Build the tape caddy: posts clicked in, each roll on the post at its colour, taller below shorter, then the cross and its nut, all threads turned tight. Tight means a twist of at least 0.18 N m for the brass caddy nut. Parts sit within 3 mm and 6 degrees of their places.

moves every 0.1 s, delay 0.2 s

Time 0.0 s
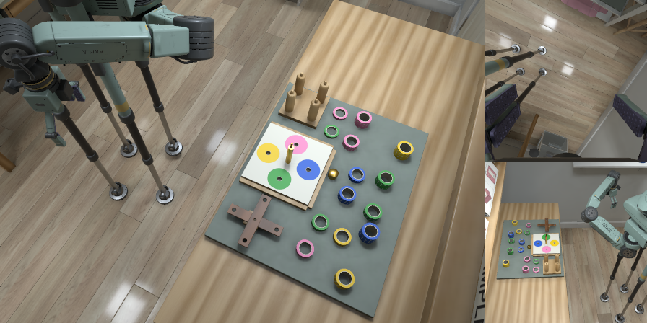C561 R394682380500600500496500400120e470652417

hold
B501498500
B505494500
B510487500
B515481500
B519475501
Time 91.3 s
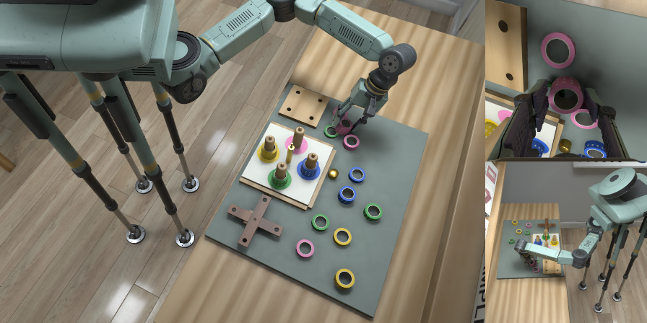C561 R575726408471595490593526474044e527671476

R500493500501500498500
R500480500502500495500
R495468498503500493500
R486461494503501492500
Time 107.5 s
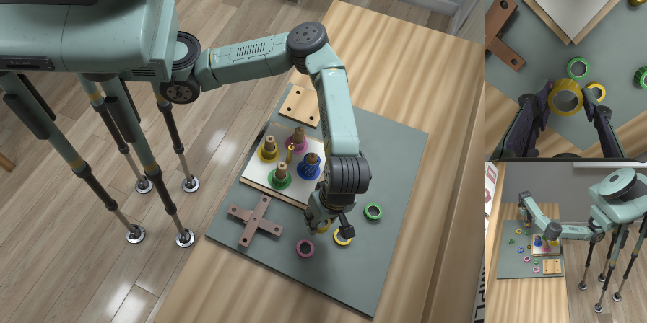C561 R543708331501600500595499531043e538658424

R477479547e495499542
R477480547
R477484547
R477489548
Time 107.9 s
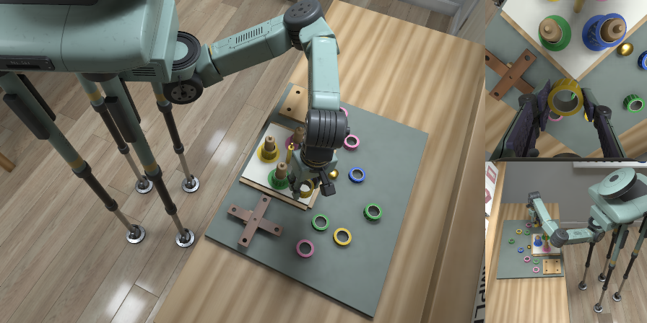C561 R533700351501600500595500531043e536657442

R476493550
R476497549
R478503545e480503545
R481511539
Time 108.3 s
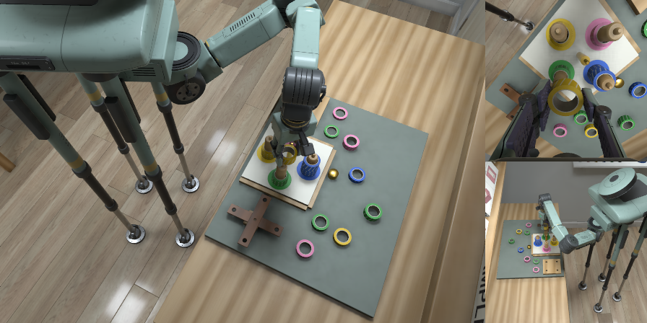C561 R522696374501600500595499531043e530658461

R487518525500500501500
R495521510
R499515502
hold
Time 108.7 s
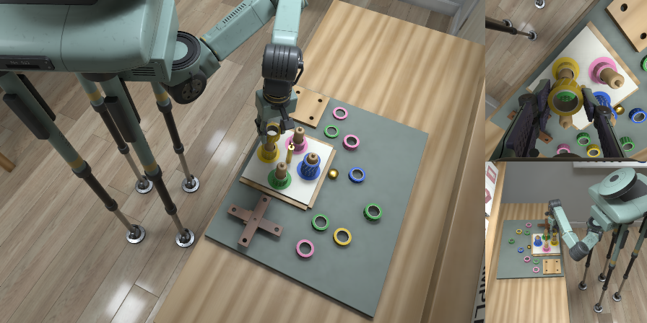C561 R517701385500600500595500531043e525661473

hold
hold
R501505500
R502511500
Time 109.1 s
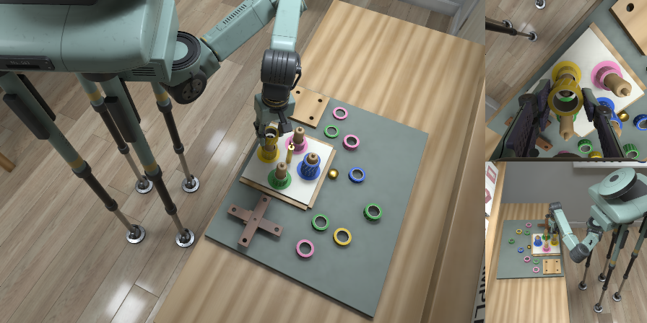C561 R517704385500600500595500531043e525662473

R501518500
R500522500
R500521500
R500518500
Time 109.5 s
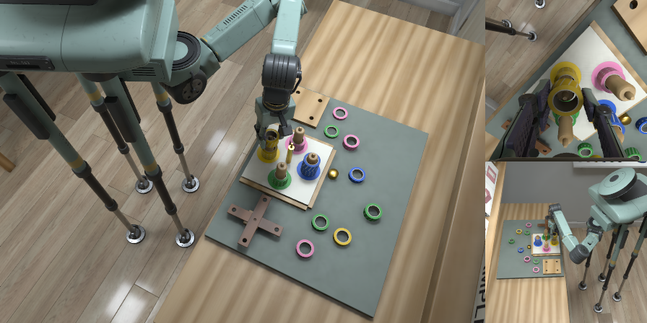C561 R517709385500600500595500531043e526665474

R500510500
R500503500
hold
hold
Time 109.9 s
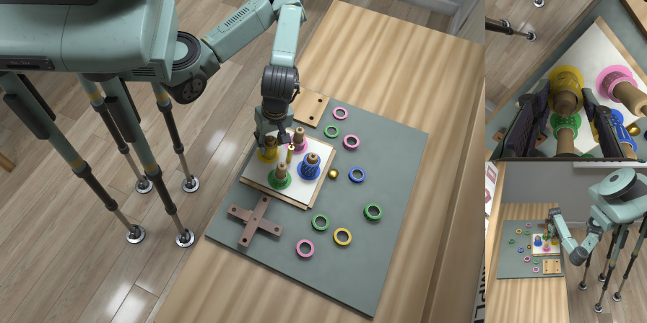C561 R517715385500600500595500531043e526667474

R500500500500500500515
hold
hold
hold
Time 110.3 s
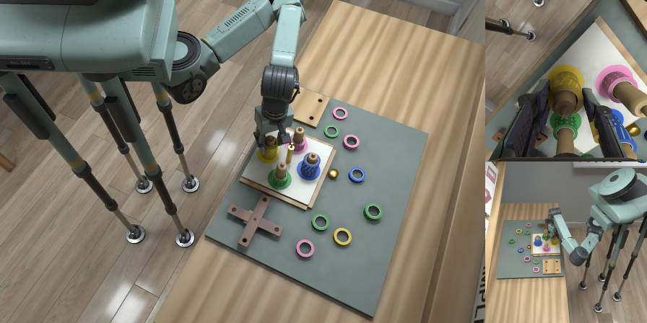C561 R517715385500600500595500531050e526667474

hold
hold
R500493500
R500480500
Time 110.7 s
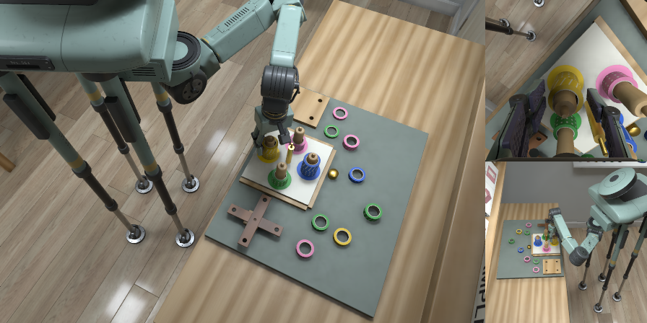C561 R517715385500600500595500531059e526667474

R501466500
R502457500500499500500
R509459501500496500500
R520470503501491500500
